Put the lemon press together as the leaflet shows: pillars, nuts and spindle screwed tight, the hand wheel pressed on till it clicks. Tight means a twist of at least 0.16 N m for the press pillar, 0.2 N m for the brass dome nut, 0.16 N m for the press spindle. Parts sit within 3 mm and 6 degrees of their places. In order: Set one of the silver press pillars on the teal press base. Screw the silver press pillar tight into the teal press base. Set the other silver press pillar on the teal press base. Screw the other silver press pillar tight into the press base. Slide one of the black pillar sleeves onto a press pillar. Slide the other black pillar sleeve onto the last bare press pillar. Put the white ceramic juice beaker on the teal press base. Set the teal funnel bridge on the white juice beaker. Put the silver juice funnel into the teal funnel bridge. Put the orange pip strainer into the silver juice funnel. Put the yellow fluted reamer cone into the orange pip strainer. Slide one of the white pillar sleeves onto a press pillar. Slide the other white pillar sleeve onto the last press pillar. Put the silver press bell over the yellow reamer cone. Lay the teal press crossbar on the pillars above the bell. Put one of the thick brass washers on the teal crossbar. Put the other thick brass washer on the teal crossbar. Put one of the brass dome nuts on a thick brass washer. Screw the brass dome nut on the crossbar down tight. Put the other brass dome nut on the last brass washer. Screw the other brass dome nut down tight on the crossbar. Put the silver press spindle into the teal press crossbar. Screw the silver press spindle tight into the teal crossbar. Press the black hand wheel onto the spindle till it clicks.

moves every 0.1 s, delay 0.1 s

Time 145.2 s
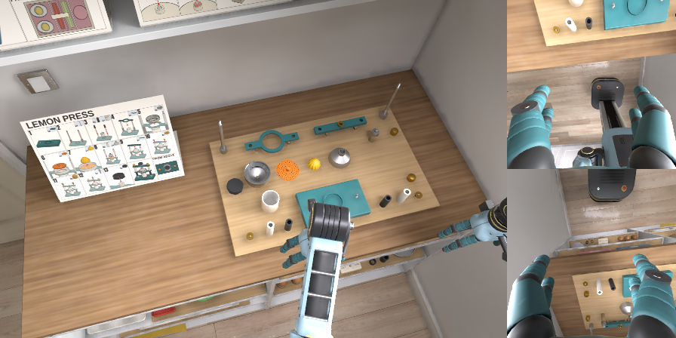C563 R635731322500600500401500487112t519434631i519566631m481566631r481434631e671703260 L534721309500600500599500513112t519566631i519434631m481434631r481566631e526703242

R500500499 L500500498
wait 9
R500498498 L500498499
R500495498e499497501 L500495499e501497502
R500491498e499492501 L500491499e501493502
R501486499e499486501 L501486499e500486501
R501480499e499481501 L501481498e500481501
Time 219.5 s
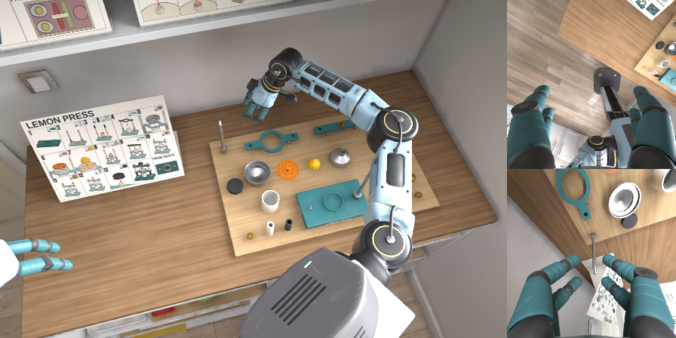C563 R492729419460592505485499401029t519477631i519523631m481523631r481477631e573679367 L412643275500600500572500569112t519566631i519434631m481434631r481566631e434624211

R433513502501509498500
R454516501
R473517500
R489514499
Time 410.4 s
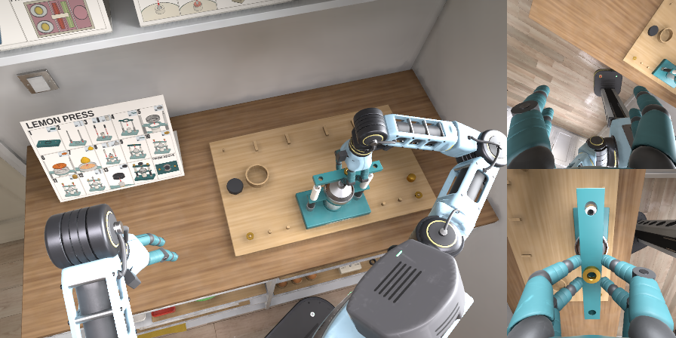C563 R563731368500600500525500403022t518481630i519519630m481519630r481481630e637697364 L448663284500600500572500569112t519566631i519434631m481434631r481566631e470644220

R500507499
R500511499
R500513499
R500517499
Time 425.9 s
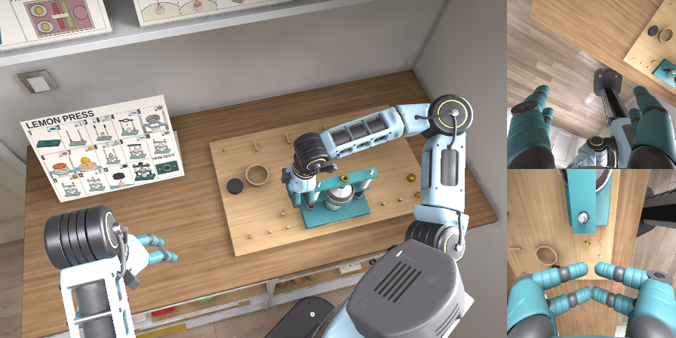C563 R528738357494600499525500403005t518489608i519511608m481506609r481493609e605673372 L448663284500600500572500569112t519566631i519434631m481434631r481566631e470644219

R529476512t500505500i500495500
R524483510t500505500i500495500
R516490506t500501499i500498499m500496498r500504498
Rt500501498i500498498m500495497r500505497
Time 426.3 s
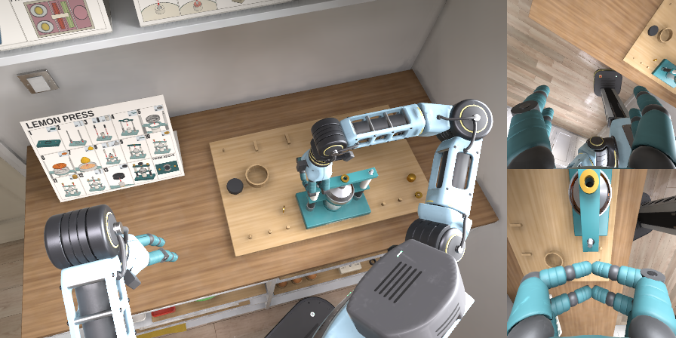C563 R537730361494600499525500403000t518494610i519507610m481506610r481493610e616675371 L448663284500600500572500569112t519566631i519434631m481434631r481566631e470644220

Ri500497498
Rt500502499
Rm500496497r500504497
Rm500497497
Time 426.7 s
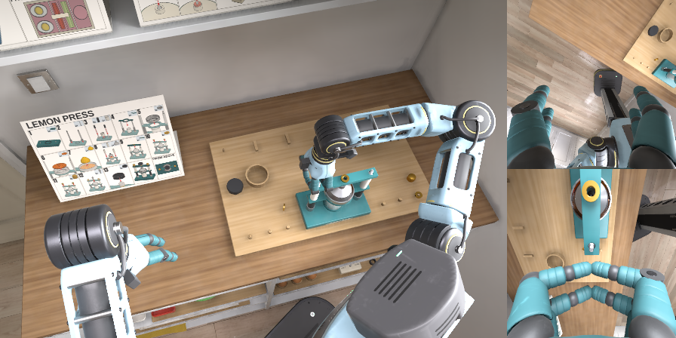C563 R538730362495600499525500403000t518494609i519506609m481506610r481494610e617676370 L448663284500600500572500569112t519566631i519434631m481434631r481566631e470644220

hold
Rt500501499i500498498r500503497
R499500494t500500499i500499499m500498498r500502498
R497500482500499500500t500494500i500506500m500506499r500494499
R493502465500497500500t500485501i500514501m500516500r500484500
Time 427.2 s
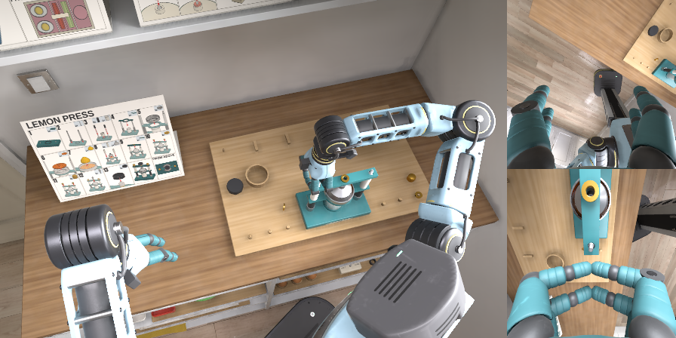C563 R538730361495600499525500403000t518493609i519507609m481506610r481494610e617676370 L448663284500600500572500569112t519566631i519434631m481434631r481566631e470644220

R489505446499493500500t500483501i500517501m500519500r500481500
R486510430498489500500
R484514421497484500500e454479500
R483517417496480499500m500503500e443478497
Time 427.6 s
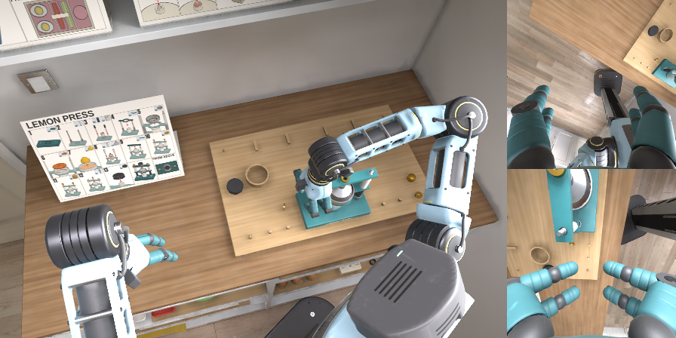C563 R535732345495600498533500405030t518476610i519522610m481524610r481476610e611672371 L448663284500600500572500569112t519566631i519434631m481434631r481566631e470644220

R482520416496478499500r500499500
R482524417496477498500
R480528418496476498500m500499500r500501500
R479534424495476498500
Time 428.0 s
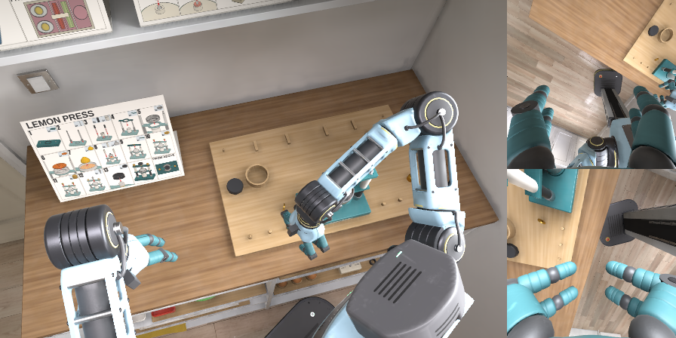C563 R529738320499600495553497415033t518475610i519524610m481525609r481475610e592665369 L448663283500600500572500569112t519566631i519434631m481434631r481566631e470644220

R477541435495477499500
R478547453495479499500
R480550481496480499500
R485550510497480499500
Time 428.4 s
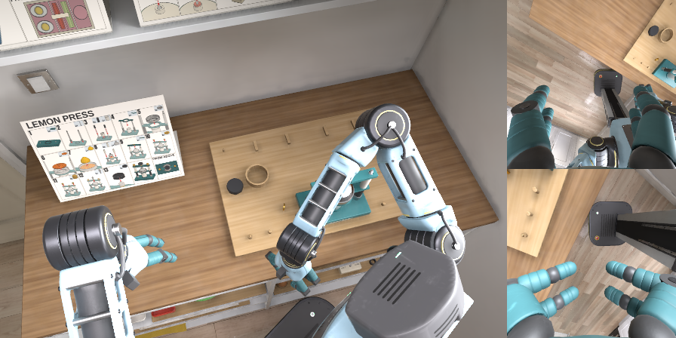C563 R522750301503600492571492430033t518475610i519524610m481524609r481475610e567667362 L448663283500600500572500569112t519566631i519434631m481434631r481566631e470644220

R490548538497479499500e500531514
R495544557497478499500
R499539570498477498500
R503534576499476498500
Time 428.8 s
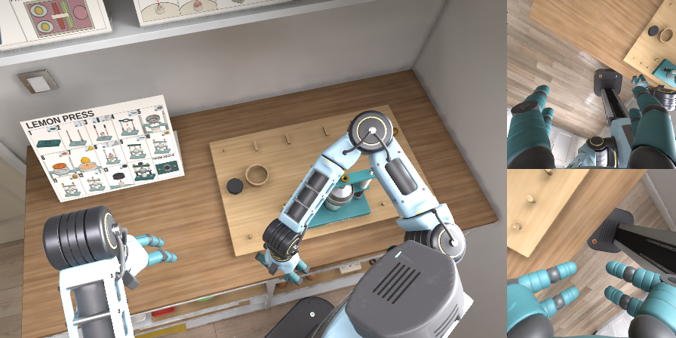C563 R518765311508599489585488448033t518475610i519524610m481524609r481475610e563677365 L448663283500600500572500569112t519566631i519434631m481434631r481566631e470644220

R505530579500476498500
R507527581500477498500
R508524582500479497500
R509522581500482497500
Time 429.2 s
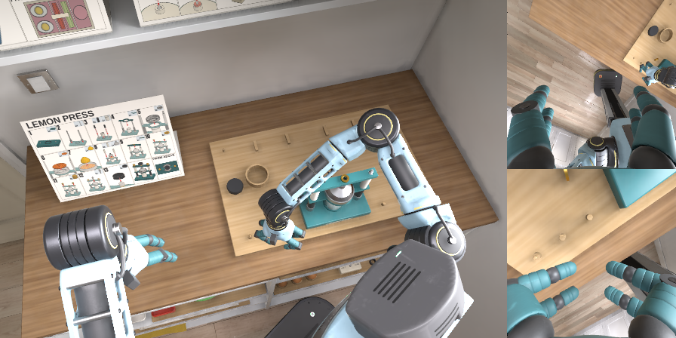C563 R519774335513599490594485471033t518475610i519524610m481524609r481475610e572684371 L448663283500600500572500569112t519566631i519434631m481434631r481566631e470644219

R508520574501486498500
R507519561501491499500
R505519541
R504517523
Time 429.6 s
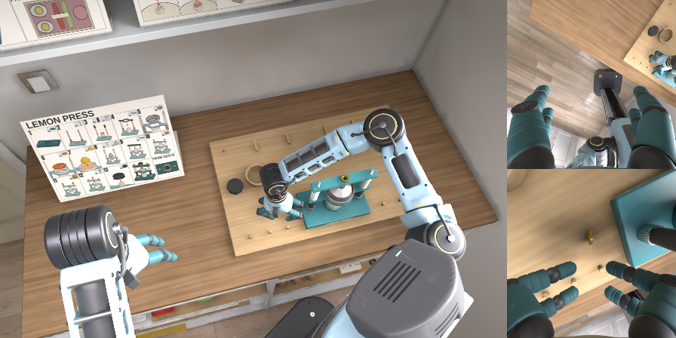C563 R520780357516598491597482485033t518475610i519524610m481524609r481475610e578689374 L448663284500600500572500569112t519566631i519434631m481434631r481566631e470644219

R503512511
R502506504
hold
R501501500
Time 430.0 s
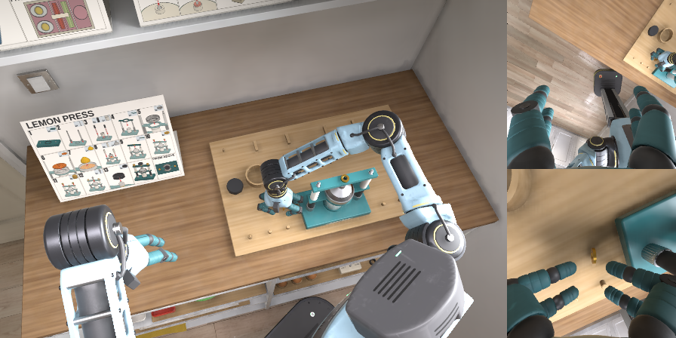C563 R521784361516598492597483486033t518475610i519524610m481524609r481475610e578692375 L448663283500600500572500569112t519566631i519434631m481434631r481566631e470644219

hold
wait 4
R501504499
R501510498
R502515498
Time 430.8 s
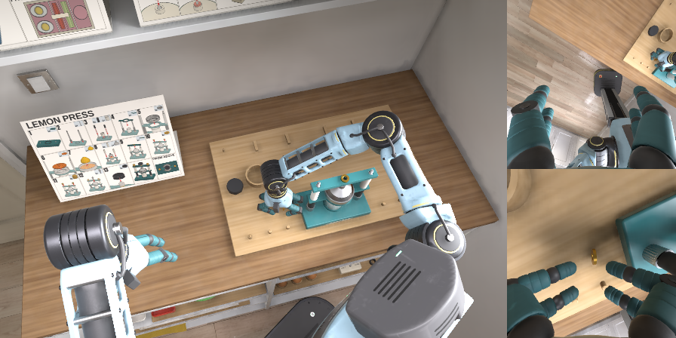C563 R521785361516598492597483486033t518475610i519524610m481524609r481475610e578692375 L448663283500600500572500569112t519566631i519434631m481434631r481566631e470644219

R501516498e492505498
R500514499e492505498
R499510500
R498507500
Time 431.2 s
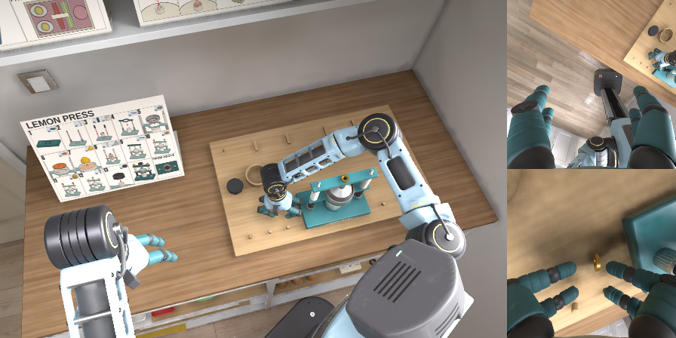C563 R521789360517598492597482486033t518475610i519524610m481524609r481475610e576694374 L448663284500600500572500569112t519566631i519434631m481434631r481566631e470644219

R496503500
R494501500
R493500501
R493499501
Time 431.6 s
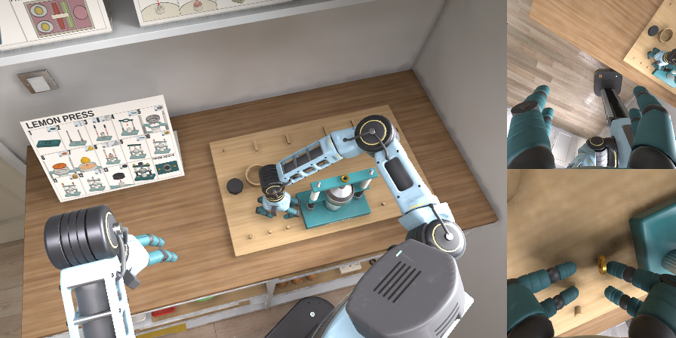C563 R519791361517598492597482486033t518475610i519524610m481524609r481475610e574695374 L448663283500600500572500569112t519566631i519434631m481434631r481566631e470644219

R493498501
R494494501501500504500
R495491500501500508500
R497488500502501511500
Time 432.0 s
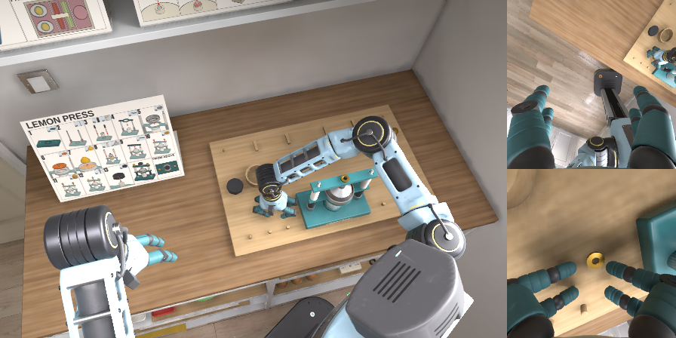C563 R517790361515599493598484486033t518475610i519524610m481524609r481475610e573695373 L448663283500600500572500569112t519566631i519434631m481434631r481566631e470644219

R498487500502501512500
R500490499
R500493500
R500497500500500502500
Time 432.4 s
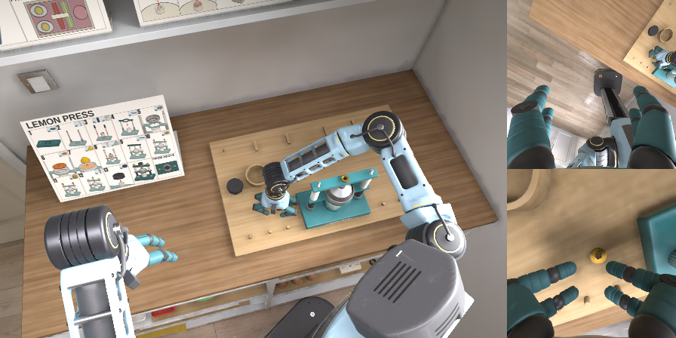C563 R516787361504600494599495485033t518475610i519524610m481524609r481475610e578693375 L448663283500600500572500569112t519566631i519434631m481434631r481566631e470644219

R500499499500500501500
hold
hold
hold
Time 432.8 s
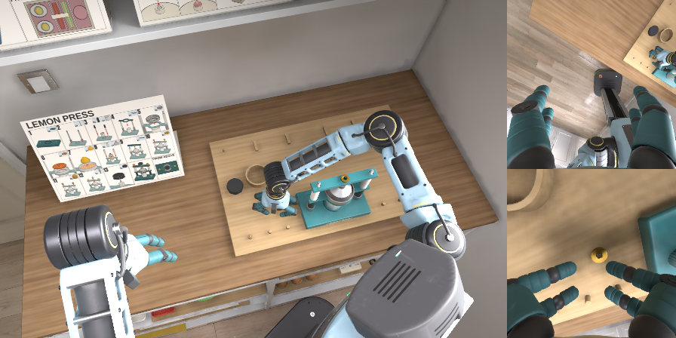C563 R516786361503600494599496485033t518475610i519524610m481524609r481475610e579692375 L448663284500600500572500569112t519566631i519434631m481434631r481566631e470644219

R501498500500510501500
R501497500500522501500
R500496501501540502500
R500495502501553502500
R500495503502556502500e509501502
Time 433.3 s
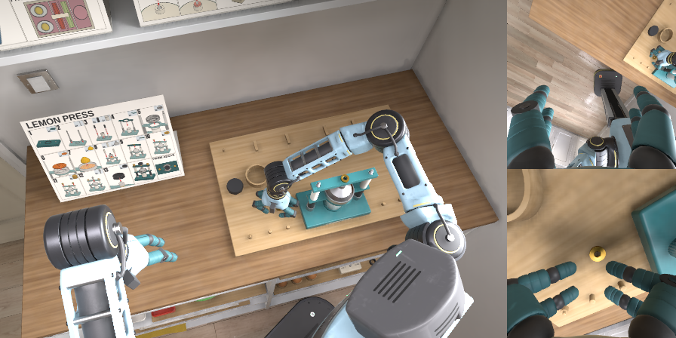C563 R516786361501600494594497467033t518475610i519524610m481524609r481475610e580692375 L448663283500600500572500569112t519566631i519434631m481434631r481566631e470644219

R500496504501551502500e508505502
R501503503501536501500
R501508502501521501500
R502509500
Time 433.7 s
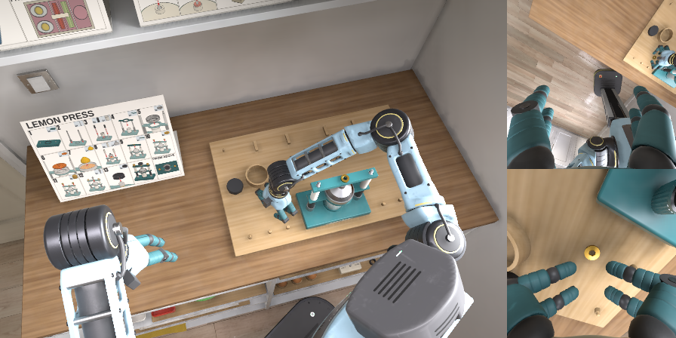C563 R515785363496600497563500423033t518475610i519524610m481524609r481475610e583692376 L448663283500600500572500569112t519566631i519434631m481434631r481566631e470644219

hold
R501502499500501500500
hold
hold
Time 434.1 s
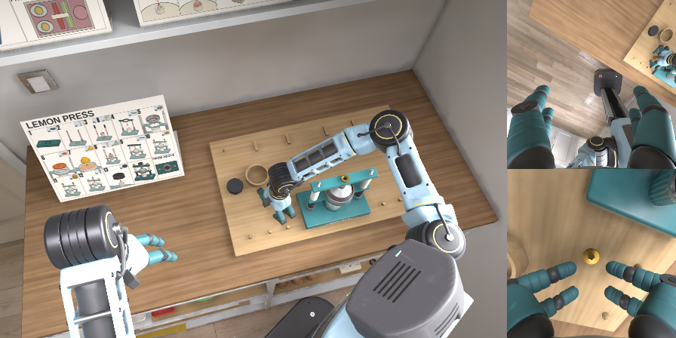C563 R515787363496600497557500418033t518475610i519524610m481524609r481475610e583693376 L448663283500600500572500569112t519566631i519434631m481434631r481566631e470644219

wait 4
R501507500
R501514500
R501518500
R501517500
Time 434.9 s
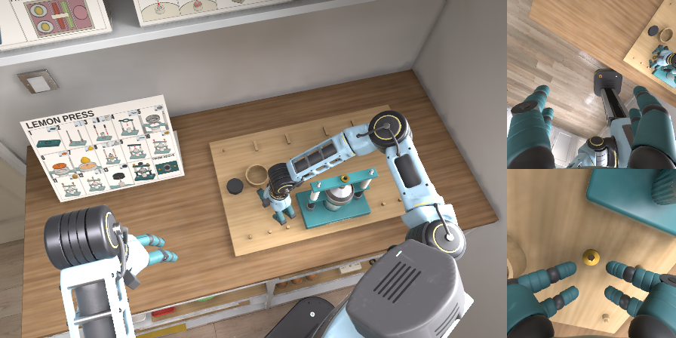C563 R515789363496600497557500418033t518475610i519524610m481524609r481475610e582694376 L448663283500600500572500569112t519566631i519434631m481434631r481566631e470644219

hold
R501506499
hold
Rt500504500i500495500m500495500r500504500
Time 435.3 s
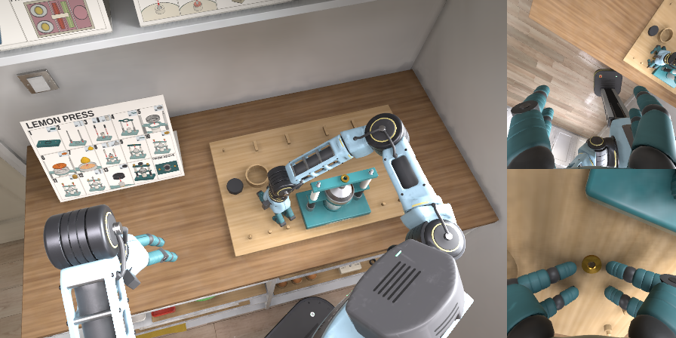C563 R515793363496600497557500418032t518475610i519524609m481524609r481475610e581696376 L448663283500600500572500569112t519566631i519434631m481434631r481566631e470644219

hold
Rt500505500i500495500m500495500r500506500
R501502500499500501500t500505500i500495500m500495500r500506500
Rt500505500i500495500m500495500r500506500
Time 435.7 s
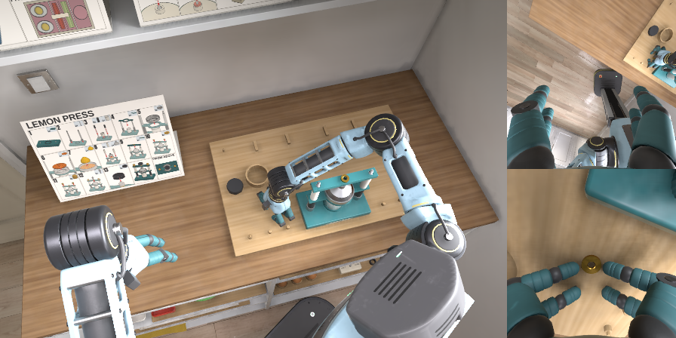C563 R515793363496600498557500418025t518479609i519520609m481520609r481479610e581697376 L448663283500600500572500569112t519566631i519434631m481434631r481566631e470644219

Rt500505500i500495500m500495499r500506499
Rt500505501i500500501m500495500r500506500
R501501499t500499501m500495500r500505500
Rt500498500m500495500r500505500
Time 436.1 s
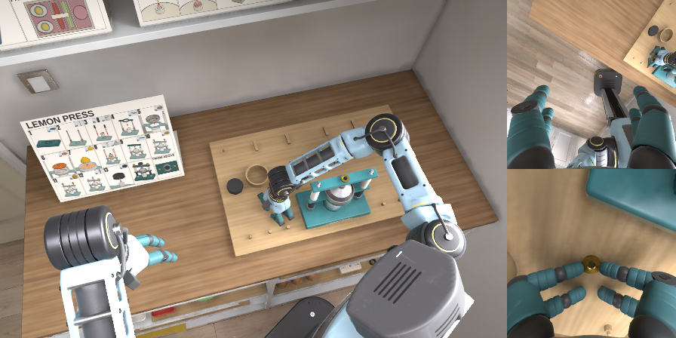C563 R515793363496600497557500418016t518484609i519517609m481515609r481486609e581697376 L448663283500600500572500569112t519566631i519434631m481434631r481566631e470644219

Rm500495500r500505500
Rm500495500r500505500
Rm500495500r500505500
Rm500497500r500502500
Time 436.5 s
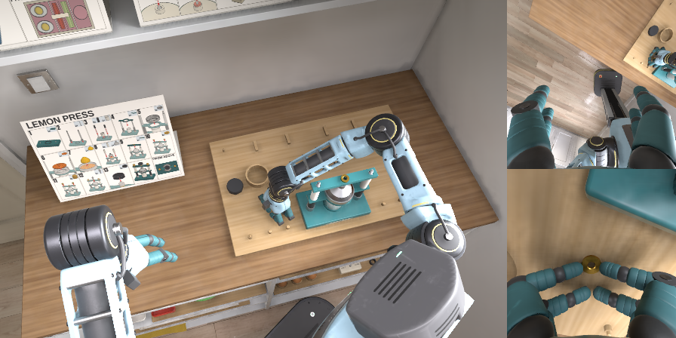C563 R515793363496600497557500418018t518483609i519517608m481509609r481492609e581697376 L448663283500600500572500569112t519566631i519434631m481434631r481566631e470644219

Rt500501499i500498499m500499498r500502498
Rt500503499i500496499m500498497r500503497
hold
Ri500496499m500497498
hold
Rr500503498
Rt500502500
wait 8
R501500500
R501498500
R501494500
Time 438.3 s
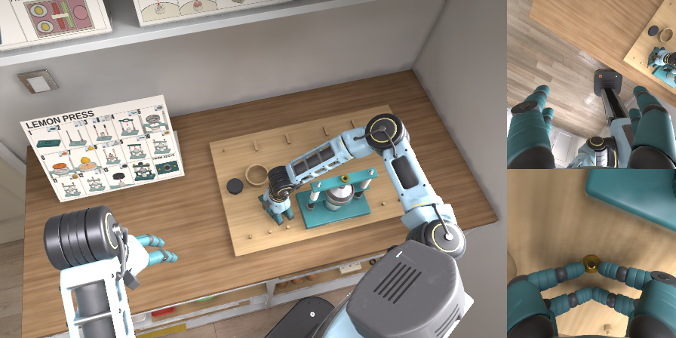C563 R515793363496600497557500418014t518485608i519515608m481507608r481494608e581697376 L448663283500600500572500569112t519566631i519434631m481434631r481566631e470644219

R501490499
R501484499
R501479499
R502473499
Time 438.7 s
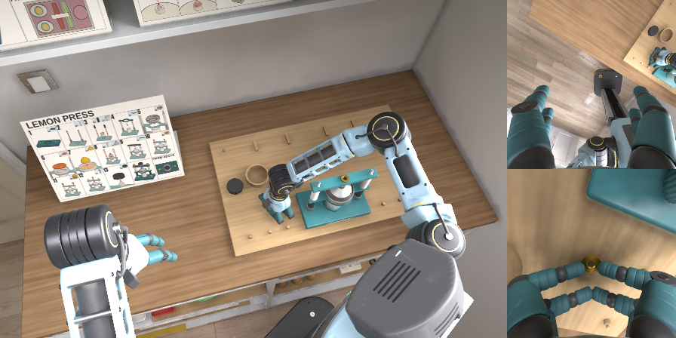C563 R515790363495600497557500418013t518485608i519515608m481507608r481494608e582696376 L448663284500600500572500569112t519566631i519434631m481434631r481566631e470644219

R502468499
R502462499
R502457499e510479499
R503452499
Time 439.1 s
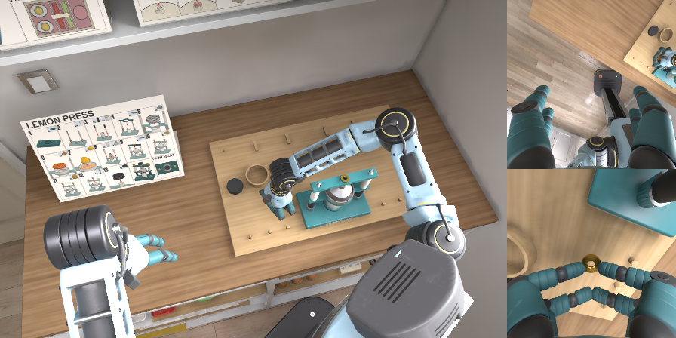C563 R515780363495600497557500418013t518485608i519515608m481507608r481494608e586691376 L448663284500600500572500569112t519566631i519434631m481434631r481566631e470644219

R504449499500501499500
R504448499500503499500
R505447499500504499500
R507447500500506499500
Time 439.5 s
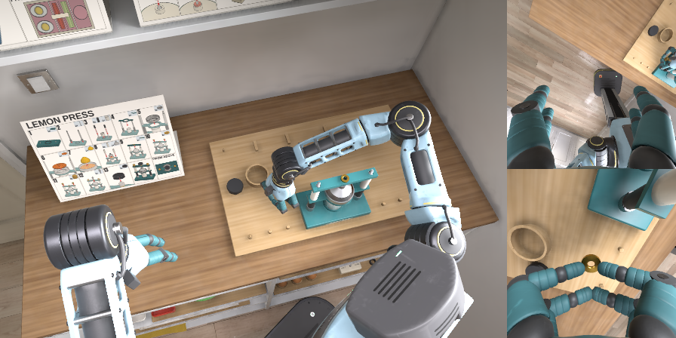C563 R516765363495600497555501417013t518485608i519515608m481507608r481494608e590684376 L448663283500600500572500569112t519566631i519434631m481434631r481566631e470644219

R508447499500508500500
R511447499499510500500
R512447499500511500500e517481494
R516449499500511499500t500502499i500496498m500496498r500504498e519483494
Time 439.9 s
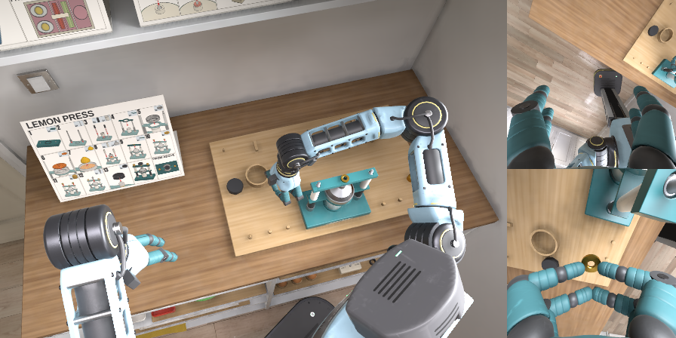C563 R519748363494600498548501412013t518485608i519515608m481507608r481494608e596679375 L448663284500600500572500569112t519566631i519434631m481434631r481566631e470644219

R519451499500512499500e521483493
R524456499499512499500
R529461498499511499500
R532470498500510499500
